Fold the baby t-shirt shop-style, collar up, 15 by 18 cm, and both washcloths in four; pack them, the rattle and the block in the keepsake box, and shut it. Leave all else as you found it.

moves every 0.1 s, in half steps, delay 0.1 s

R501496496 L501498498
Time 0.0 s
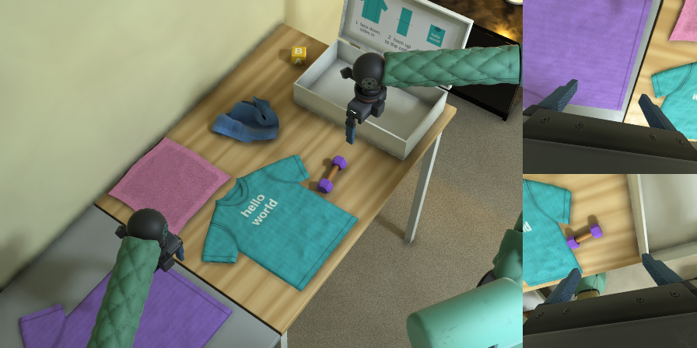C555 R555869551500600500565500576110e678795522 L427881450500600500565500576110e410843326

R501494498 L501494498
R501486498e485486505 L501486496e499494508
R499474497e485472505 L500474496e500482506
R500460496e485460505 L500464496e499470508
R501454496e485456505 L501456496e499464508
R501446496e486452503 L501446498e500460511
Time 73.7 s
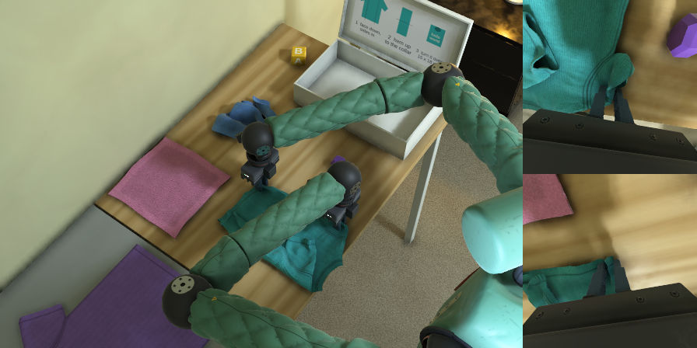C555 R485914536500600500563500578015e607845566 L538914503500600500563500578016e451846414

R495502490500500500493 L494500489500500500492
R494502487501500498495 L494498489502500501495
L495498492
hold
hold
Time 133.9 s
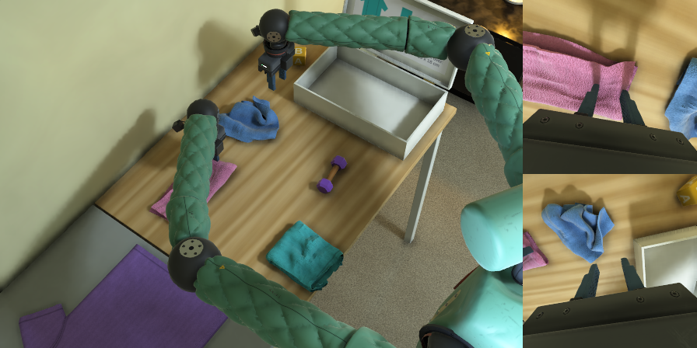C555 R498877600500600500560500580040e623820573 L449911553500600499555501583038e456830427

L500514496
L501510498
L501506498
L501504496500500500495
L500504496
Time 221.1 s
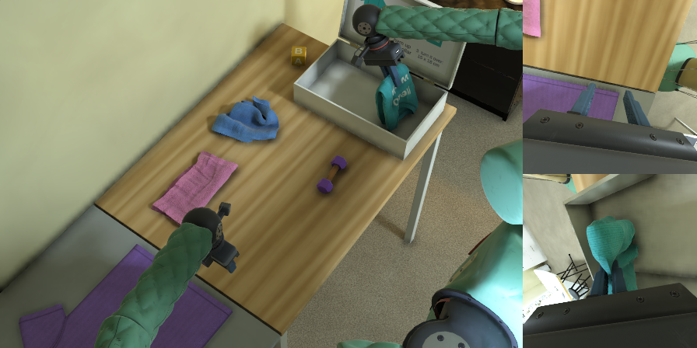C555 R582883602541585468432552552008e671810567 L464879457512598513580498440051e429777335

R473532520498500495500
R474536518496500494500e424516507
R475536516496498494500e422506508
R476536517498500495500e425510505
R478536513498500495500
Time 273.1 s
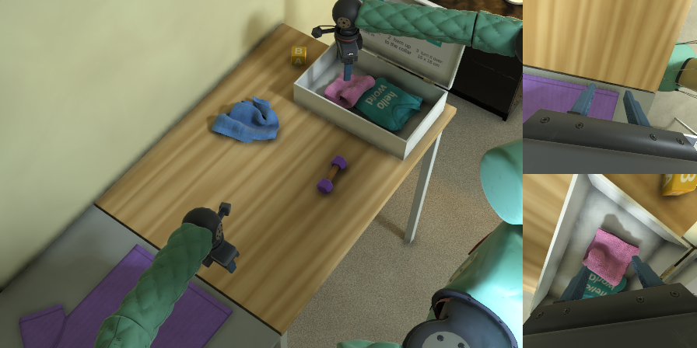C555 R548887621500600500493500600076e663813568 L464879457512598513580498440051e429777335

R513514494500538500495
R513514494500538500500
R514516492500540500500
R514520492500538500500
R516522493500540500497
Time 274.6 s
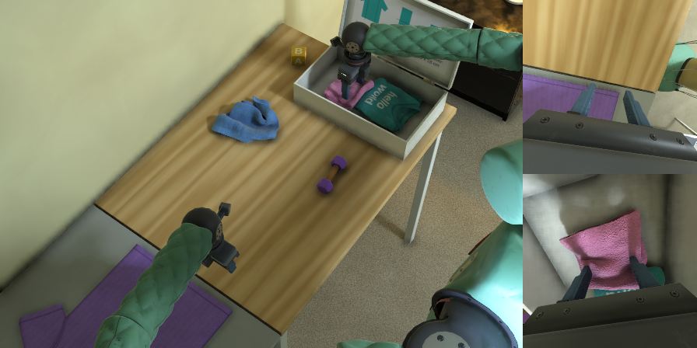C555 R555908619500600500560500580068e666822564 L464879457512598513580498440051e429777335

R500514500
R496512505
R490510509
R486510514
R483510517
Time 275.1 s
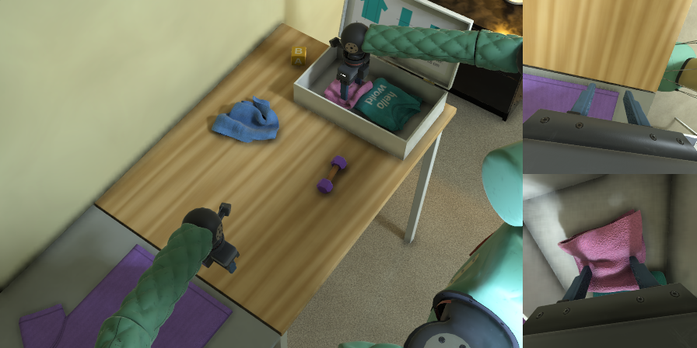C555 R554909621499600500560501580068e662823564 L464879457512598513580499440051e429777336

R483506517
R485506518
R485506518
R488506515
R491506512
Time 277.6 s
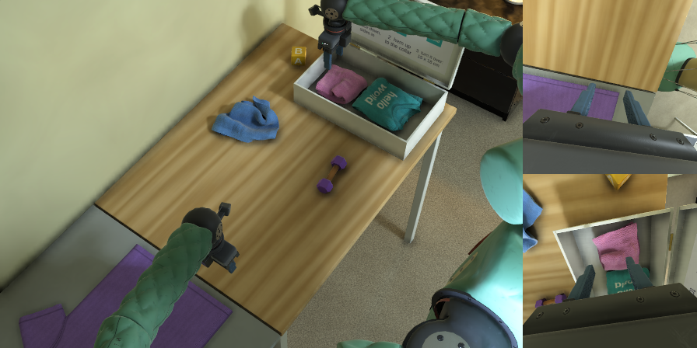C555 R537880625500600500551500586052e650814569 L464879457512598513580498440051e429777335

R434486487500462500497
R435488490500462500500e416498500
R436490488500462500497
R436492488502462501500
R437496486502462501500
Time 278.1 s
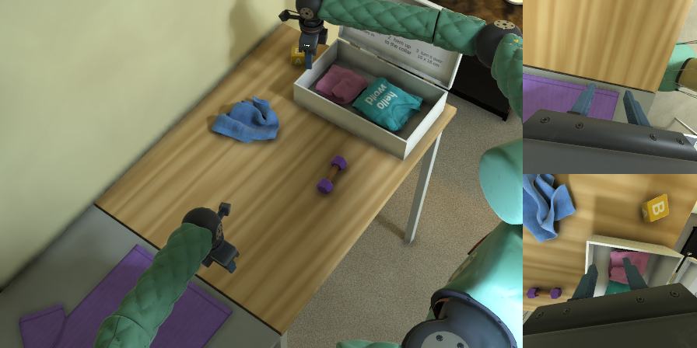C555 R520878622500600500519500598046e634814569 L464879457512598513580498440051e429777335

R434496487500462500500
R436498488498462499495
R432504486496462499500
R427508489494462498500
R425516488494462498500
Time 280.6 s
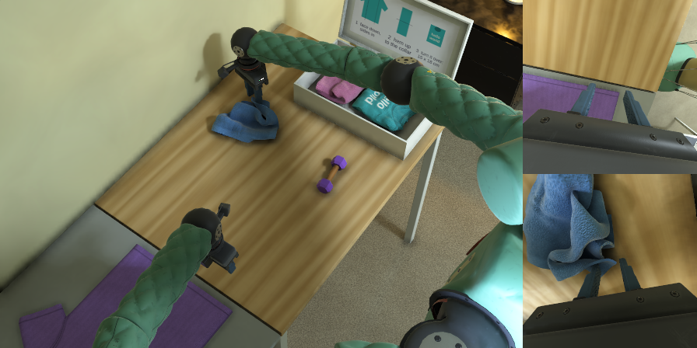C555 R481910615507599492441510580034e579822548 L463880456512598513580498440051e429777335

R506510496
R506508496
hold
R504498495499500502493
R507494494
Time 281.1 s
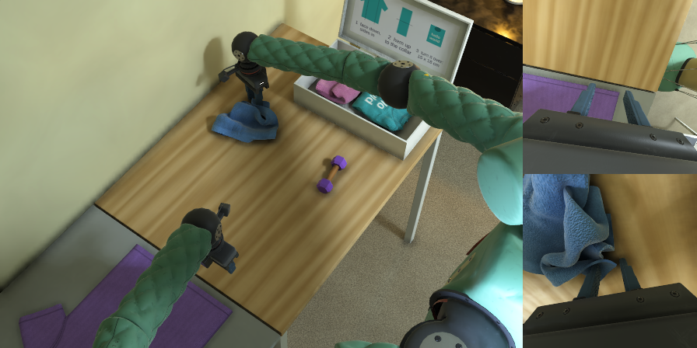C555 R481913615506599492441510580034e578823547 L463879456512598513580498440051e429777335

R507496492500500500487e461490478
R510496491
R509492493500500500493
R510496491
R508496490499500502493
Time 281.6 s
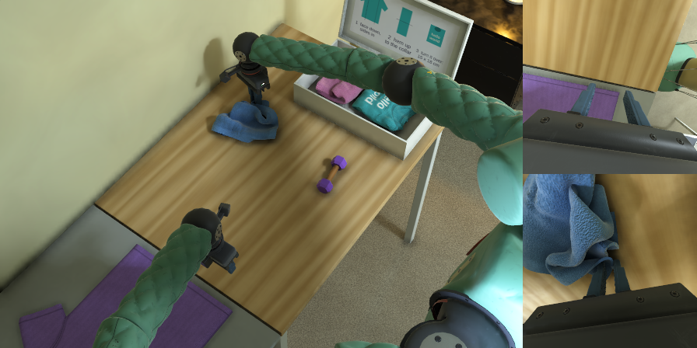C555 R482913613507599492441511580014e581823549 L463879456512598513580498440051e429777335

R508496490500500500493
R510496491500500500495
R507496492
hold
hold
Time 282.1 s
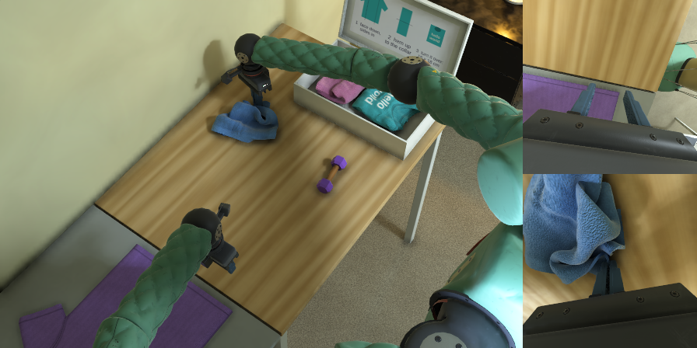C555 R483913612507599492441510580003e584824551 L463879456512598513580498440051e429777335

hold
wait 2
R504492495502500501500
R505486493
R506474490503500503500
R507466488503500503500
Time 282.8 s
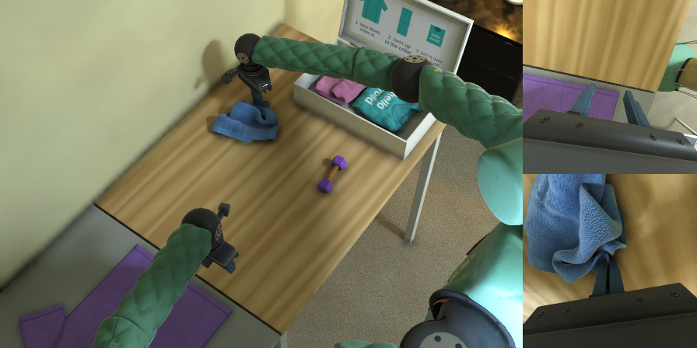C555 R483910611506600493441509580002e588823553 L463880457512598513580498440051e429777335

R507462488503500503500
R505464487503500503500
R505472491503500503500
R503480493
hold
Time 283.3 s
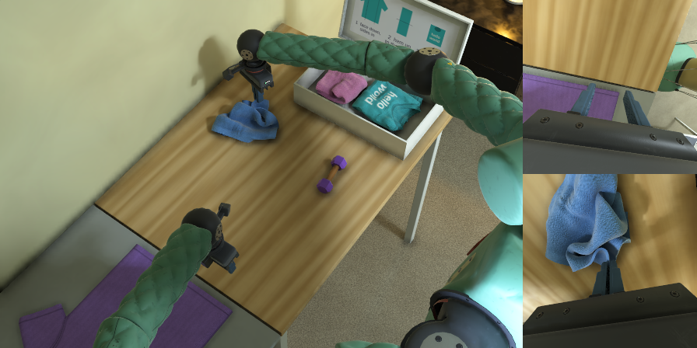C555 R484903608504600496441505580002e595822557 L463879456512598513580498440051e429777335

hold
R503496499
hold
hold
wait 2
R504498500
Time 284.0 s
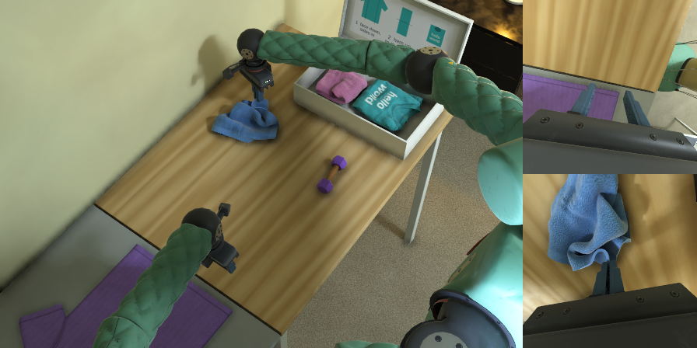C555 R484903609504600496441505581002e595822557 L464879456512598513580498440051e429777335

hold
hold
hold
R502484494502500501500
R503468493
R505442487503498503500
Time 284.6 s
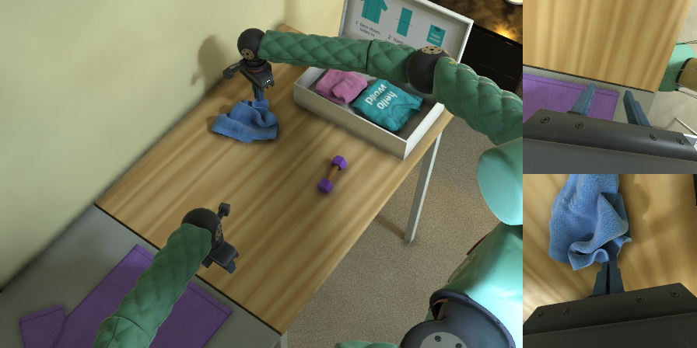C555 R484900608503600497441505580002e597821558 L463880457512598513580498440051e429777335

R505424481503496503500e508474514
R506410474503494503500
R503408471503496503500
R502410467503496503500
R501412464501494503500
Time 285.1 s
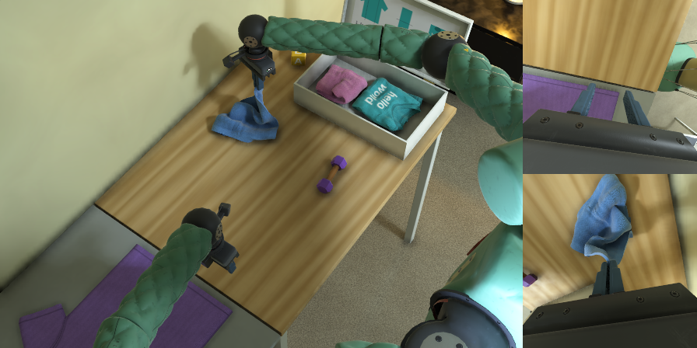C555 R485879601500600500438500578002e606814564 L464879456512598513580499440051e429777335

R500414457500492500500
R498416454500492500500e490472505
R495420451500494500500e484474502
R492416448500494500500e480472501
R494426444498492499500
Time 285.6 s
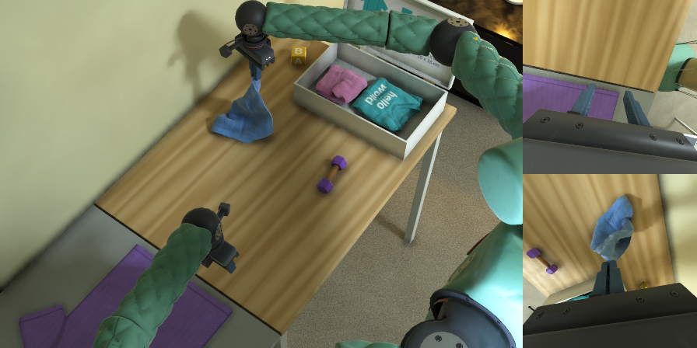C555 R483858589500600501433499574002e609806566 L464879457512598513580498440051e429777335

R493424441500492500500
R492428437500492500500
R489428434500492500500
R490434432498494499500
R491438430498492499500
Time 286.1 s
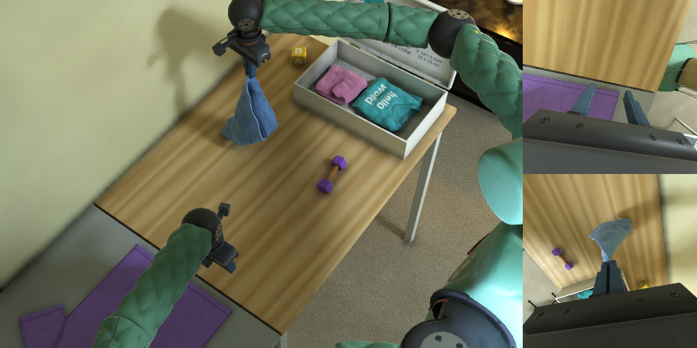C555 R481839573500600501428500570002e607801567 L464879457512598513580498440051e429776335

R494442427500492500500e470484495
R497446424500492500500e470484495
R497450419500492500500e469488492
R498454418498492499500e467488491
R500458416498492499500e474470496
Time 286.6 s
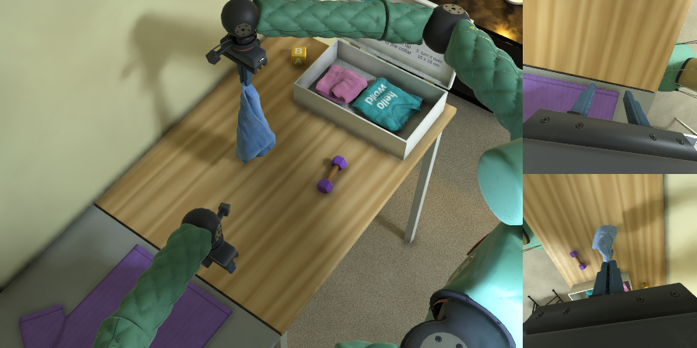C555 R479826553500600501424500564002e602796567 L463879456512598513580499440051e429776335

R501464421500492500500e475466497
R502470430499494502500e474480494
R501478442497496501500e473494492
R503486460498496499500e479492494
R502490477e484486496
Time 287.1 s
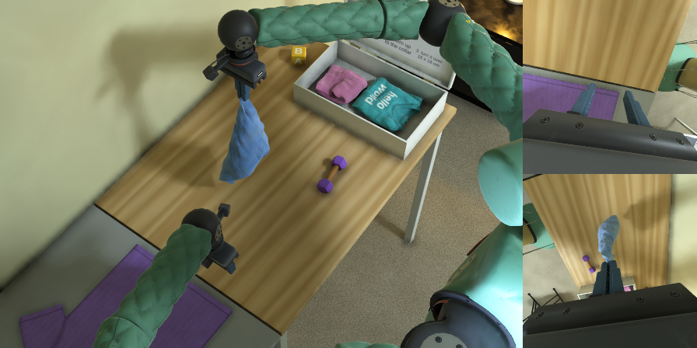C555 R478820536500600501420500561002e599790567 L463879456512598513580498440051e429777335

R504494491e486488497
Re491500496
hold
hold
hold
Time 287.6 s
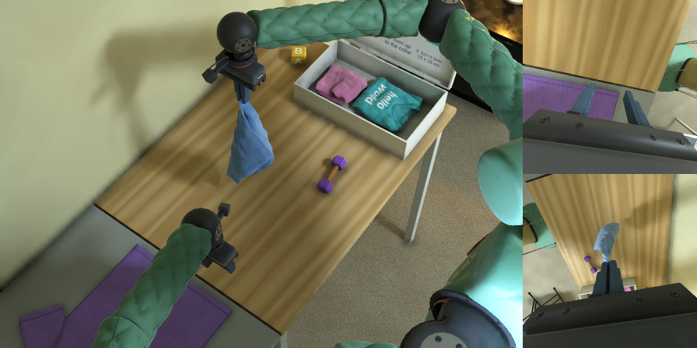C555 R479820535500600500420500560002e599788567 L463879456512598513580498440051e429776335

hold
hold
R504498501
hold
hold
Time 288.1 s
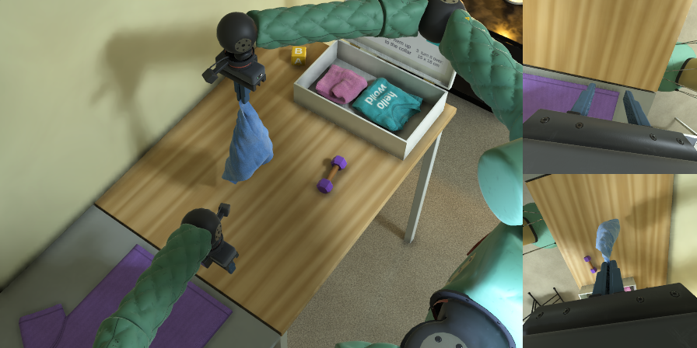C555 R478820535500600500420500560002e599788567 L463880456512598513580498440051e429777335

hold
hold
hold
hold
hold
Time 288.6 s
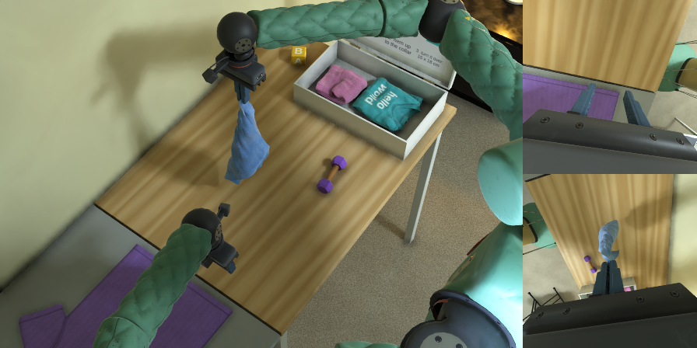C555 R479820535500600500420500560002e599788567 L463879456512598513580498440051e429777335

hold
hold
hold
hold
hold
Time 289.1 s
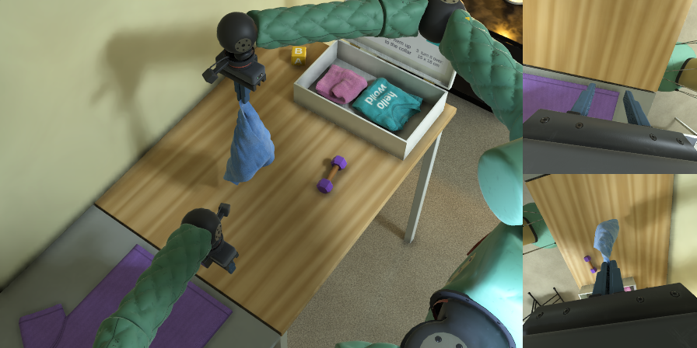C555 R479820535500600500420500560002e599788567 L463879456512598513580498440051e429777335

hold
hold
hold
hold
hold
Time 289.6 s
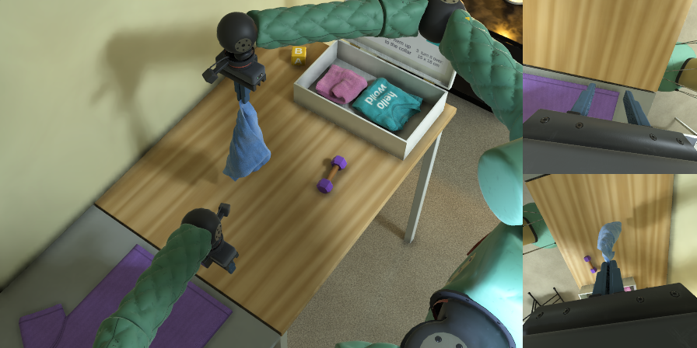C555 R479820535500600500420500560002e599788567 L463879456512598513580498440051e429777335

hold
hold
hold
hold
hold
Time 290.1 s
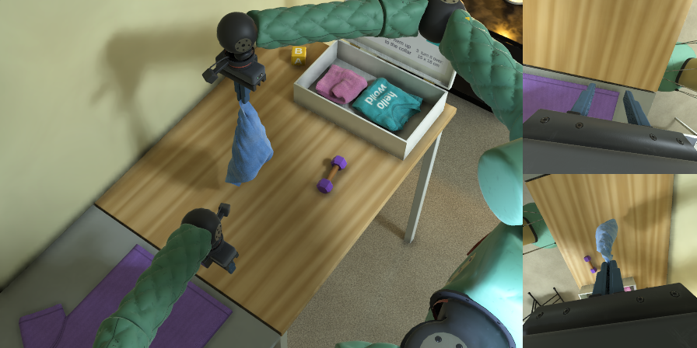C555 R479820535500600500420500560002e599788567 L463879456512598513580498440051e429777335

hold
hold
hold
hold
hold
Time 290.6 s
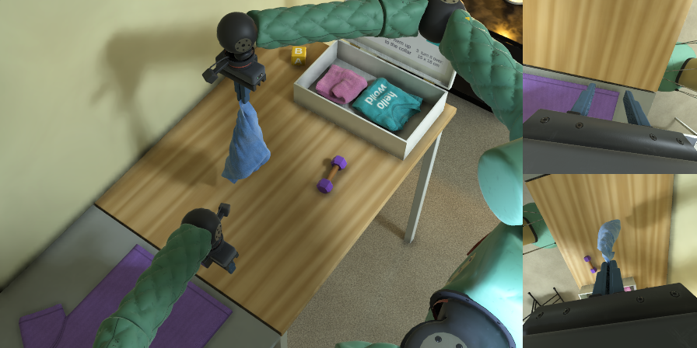C555 R479820535500600500420500560002e599788567 L463879456512598513580498440051e429777335

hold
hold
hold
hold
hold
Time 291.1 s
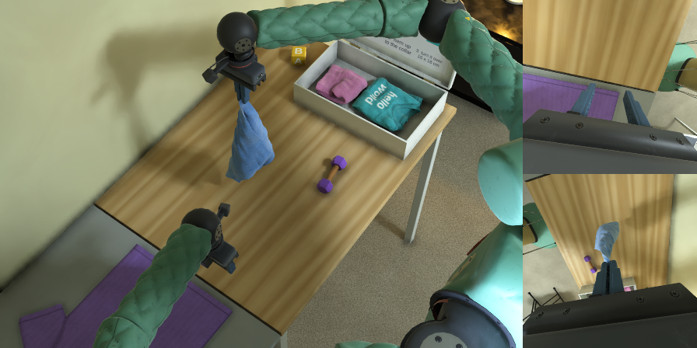C555 R479820535500600500420500560002e599788567 L463879456512598513580498440051e429777335

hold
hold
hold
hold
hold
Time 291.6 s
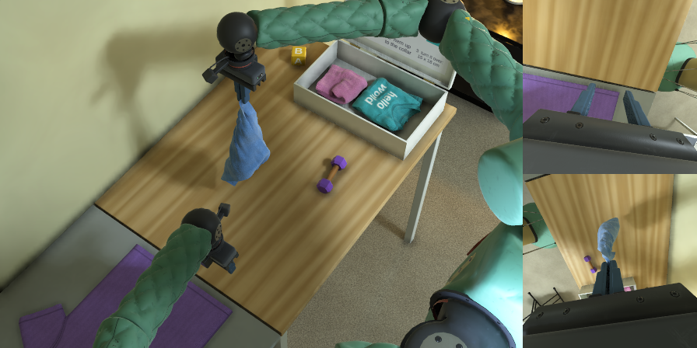C555 R479820535500600500420500560002e599788567 L463879456512598513580498440051e429777335

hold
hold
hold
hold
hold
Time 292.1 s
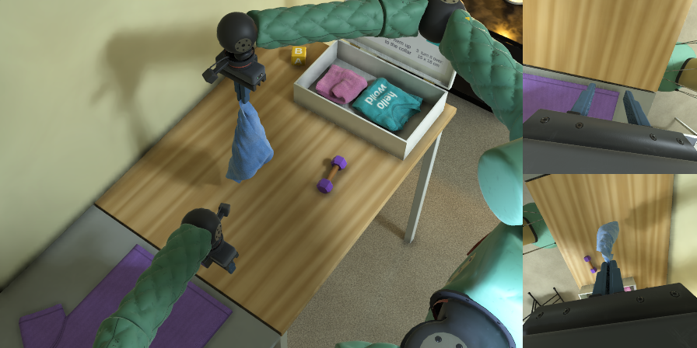C555 R479820535500600500420500560002e599788567 L463879456512598513580498440051e429777335

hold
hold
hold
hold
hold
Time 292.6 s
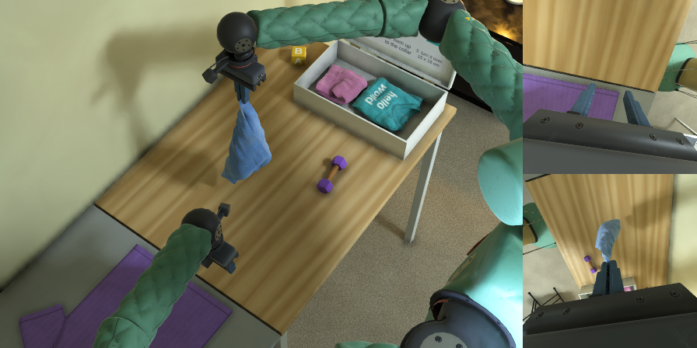C555 R479820535500600500420500560002e599788567 L463879456512598513580498440051e429777335

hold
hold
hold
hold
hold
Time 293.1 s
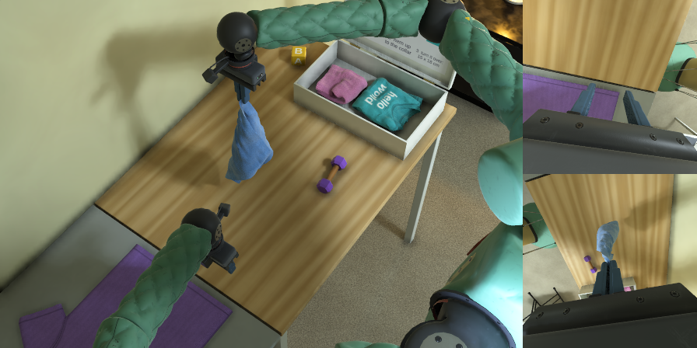C555 R479820535500600500420500560002e599788567 L463879456512598513580498440051e429777335

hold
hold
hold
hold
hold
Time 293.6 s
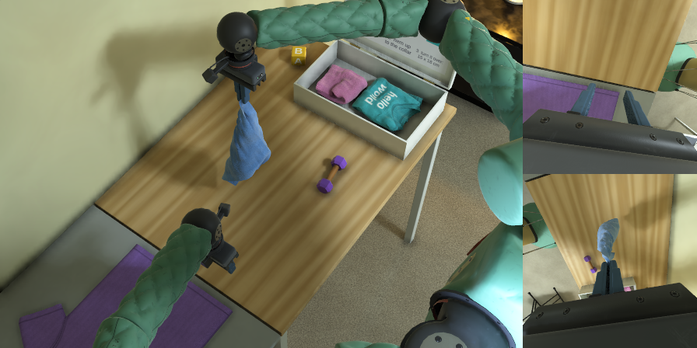C555 R479820535500600500420500560002e599788567 L463879456512598513580498440051e429777335

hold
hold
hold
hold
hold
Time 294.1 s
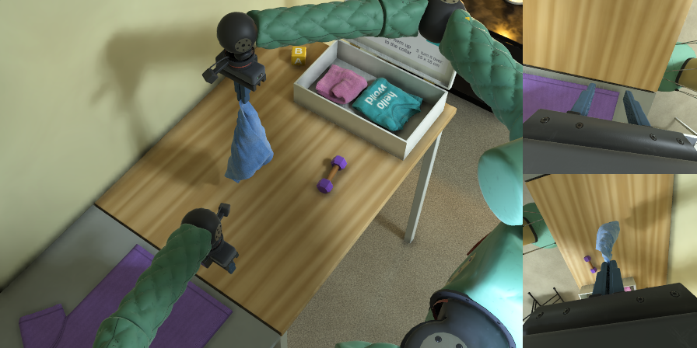C555 R479820535500600500420500560002e599788567 L463879456512598513580498440051e429777335

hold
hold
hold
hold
R503498499500502500500 L501496503
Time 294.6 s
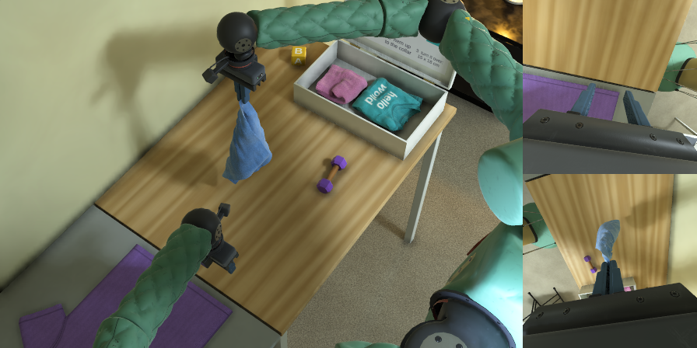C555 R479820535500600500420500560002e599788567 L463879456512598513580498440051e429777335

R503498499500506500500 L500496506503500497500
R504496500500508500500 L496494511508500495500
R504496500500510500500 L492492514511500494500
R503496499499514502500 L492490520512500492500
R502498501499518502500 L493490523513500490503
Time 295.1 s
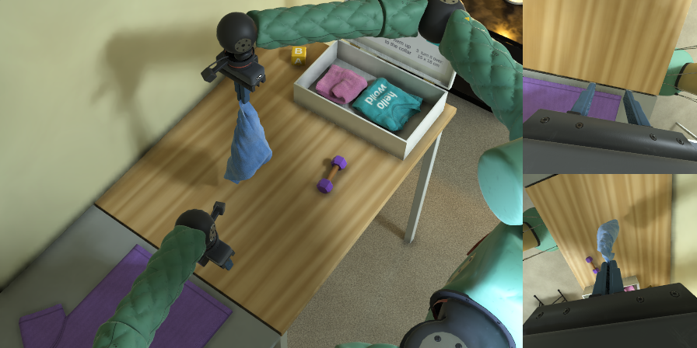C555 R478820535500600500426500567002e599789567 L461878460517596520580499440051e430778333

R504498501500522500500 L491490524514500491500
R504496501500526500500 L491492524515500489500
R504496500500534500500 L492490525515500489500
R504496500500540500500 L492490525515498489500
R503498499500546500500 L494490526514498491500
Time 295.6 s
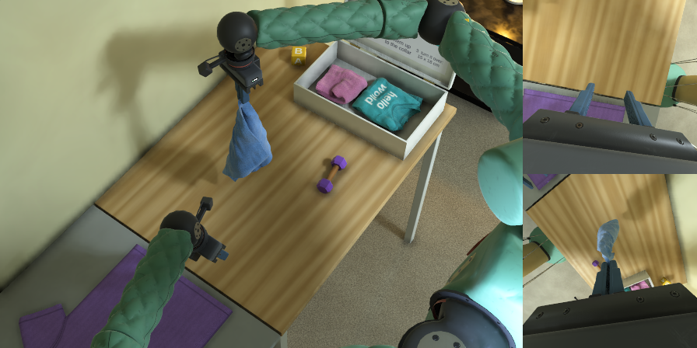C555 R479820535500600500446500584002e599790566 L459877466526591532580498440054e430783330

R503496499502550501500e489504496 L492492525516500491500
R504498500502558501500 L494492526517500489500
R504496500499562502500e493502497 L495492524515500489503
R503498499499566502500e496480500 L497490525514500491500
R504496501500572500500e494476500 L496490526514500491500
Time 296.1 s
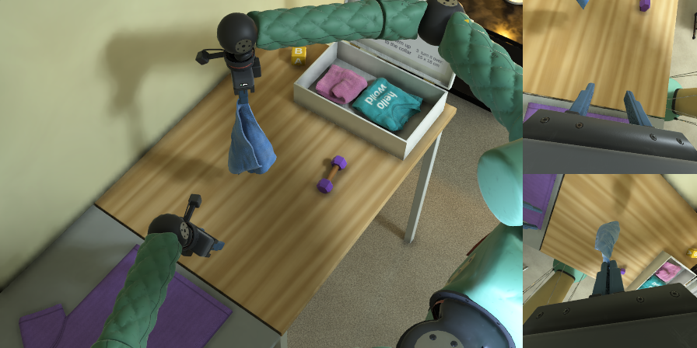C555 R478820535500600501497499600002e599788567 L456875473535583544580499440057e431788328

R504496501500576500500 L497492525515500489500
R502496501499578502500e489506496 L497494525515500489500
R503498499499580502500 L499494525515500489500
R504496500500580500500 L498490527514498491503e503536514
R504496500500580500500 L499490525514498491500e504534519
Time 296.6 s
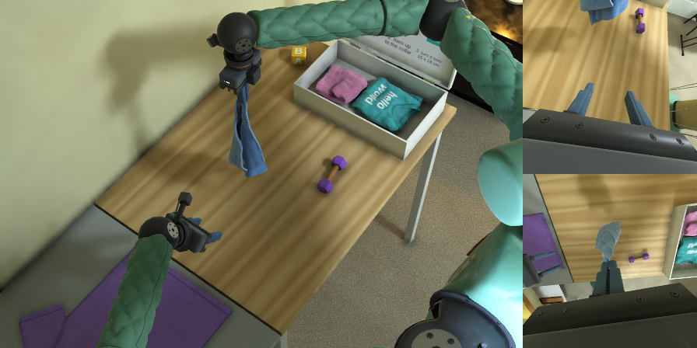C555 R478820535500600500568499574002e599787567 L455874480543571556580499440060e432795328

R504496501500580500500 L499492525517500489500e504538517
R504496501500576500500 L501494526517500489500e506544517
R503498499500574500500 L502494527515500489500
R503498499501570503500 L501492530515500489500
R504498500501566503500e487506495 L500492532515500489500
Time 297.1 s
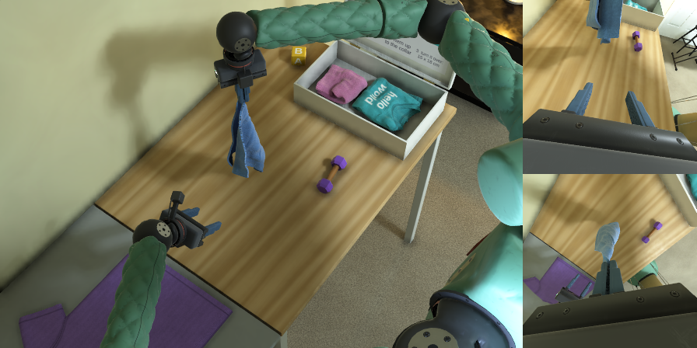C555 R478820535500600501598500522002e599790567 L454873487549560564580500439060e433804330

R504496500500562500500 L501492535514498491500
R504496500500556500500 L504492534514498491500
R503498499499548502500 L506492534515500489500
R503496499499542502500 L506494534515500489500
R504496501500538500500e490486498 L507492537515500489500
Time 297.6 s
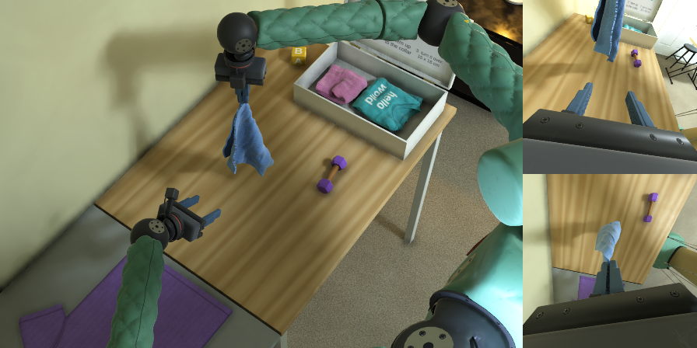C555 R478820535500600500597500474002e599791566 L454872496554545571580500440060e436816334

R504496501500530500500e493466502 L510492536515500489500
R504496501500526500500 L510494536515500489500
R504498500500520500500 L512496535514500491500
R503498499500516500500 L511494532513498490500e518546537
R503496499500512500500 L511494528512498492500
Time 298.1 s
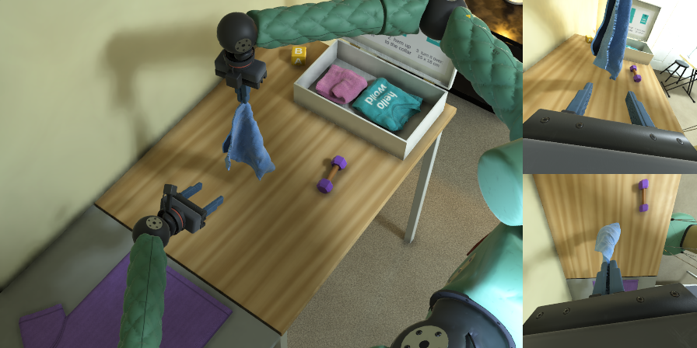C555 R478820535501600501589500454002e599786567 L456871505558531576580499440060e440828340

R503496499500510500500 L507494520508500495500
R504496500499508502500 L506496511505500498500e514534525
R504496500 L504496506503500499500
R504496500500502500500
R503496499 L503496499
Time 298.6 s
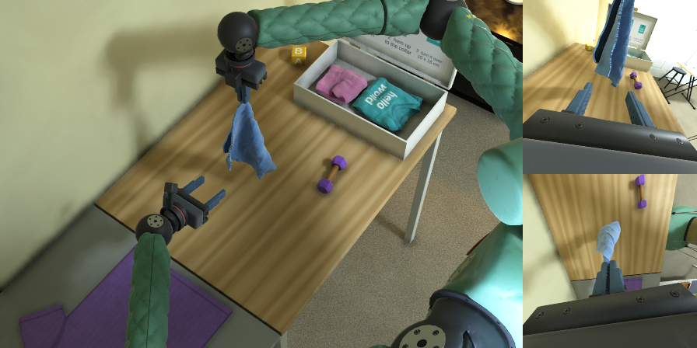C555 R479820535500600500586500448002e599787567 L457871508559526577580500439060e443833342

hold
hold
hold
hold
hold
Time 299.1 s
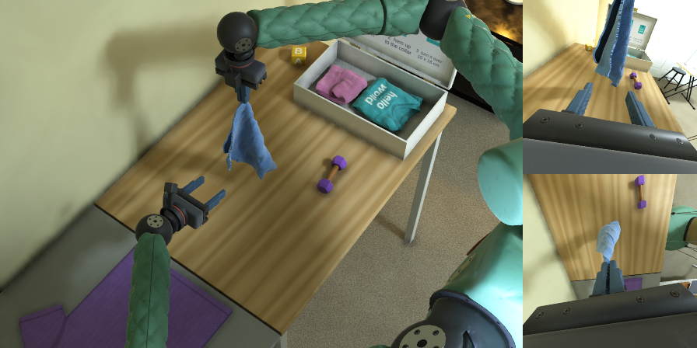C555 R479820535500600500586500448002e599786567 L457871508559526577580500440060e443833342

L507496505500496500497
L512496513501490498500
L518498524503484499500
L525500535503478499484
L527500541503474499500
L526500542503474499497e505512530
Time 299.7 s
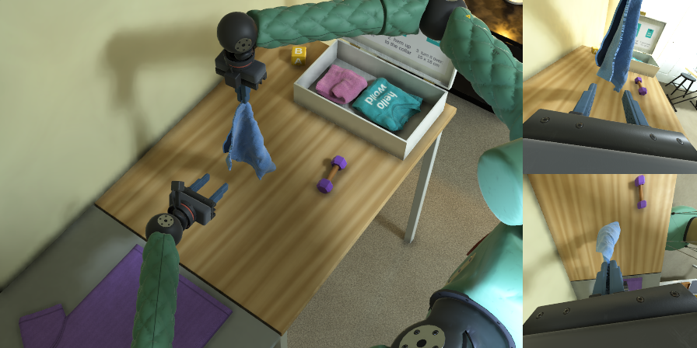C555 R479820535500600500586500448002e599786567 L460871514548524584587499450041e444835343

L522502538503480499500e503508536
L520500536502486501500
L518504531
L515502527500498500500
L513504527
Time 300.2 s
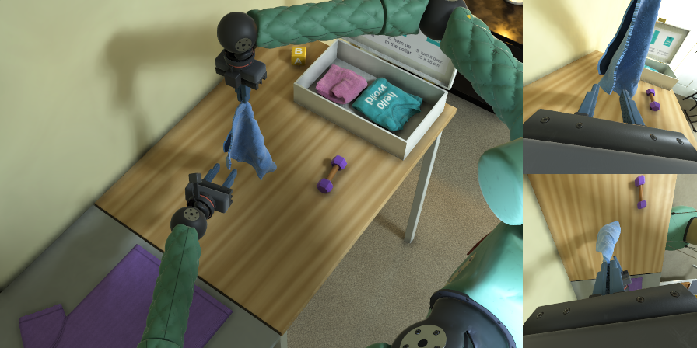C555 R479820535500600500586500449002e599786567 L465873524537522590593500462038e444836350

L511504526
L510502519
L506500511
hold
hold
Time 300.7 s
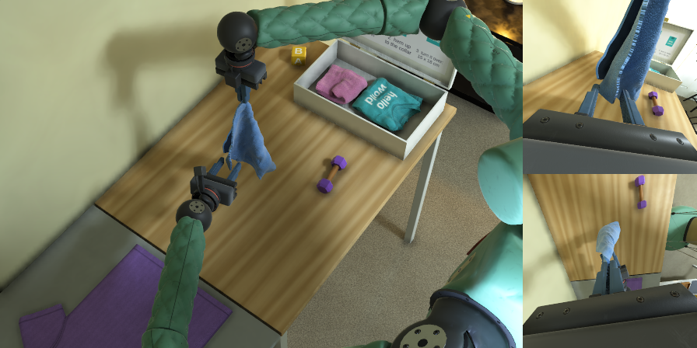C555 R479820535500600500586500449002e599786567 L467874529537522590593499462038e445837354

L503496499500500500488
hold
hold
hold
L503496499500500500489
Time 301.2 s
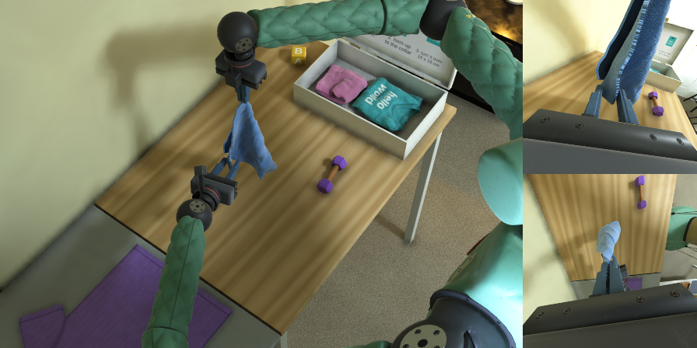C555 R479820535500600500586500448002e599786567 L467874529537522590593499462026e445837354

hold
hold
hold
L501496498500500500493
L501496498500500500493
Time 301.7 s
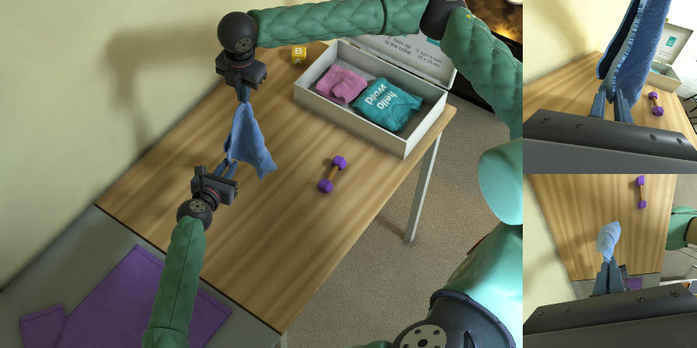C555 R479820535500600500586500449002e599786567 L467874529537522590593499462006e445837354

L502496501502500501495
hold
L503498499
hold
hold
hold
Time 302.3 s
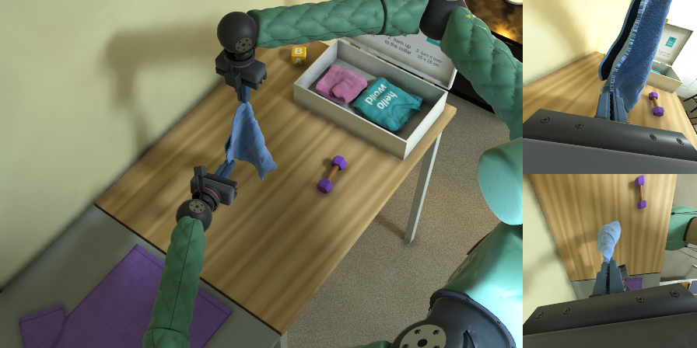C555 R479820535500600500586500449002e599786567 L467874529537522590593499462003e445838354

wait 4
L502494494497500503500
R505498498499502502500 L502492488494502504500
R511498500497502503500 L502486477489504506500
R515498499494502504500 L504486467484506507500
R519498496492502505500 L505478459479508509500e458398507
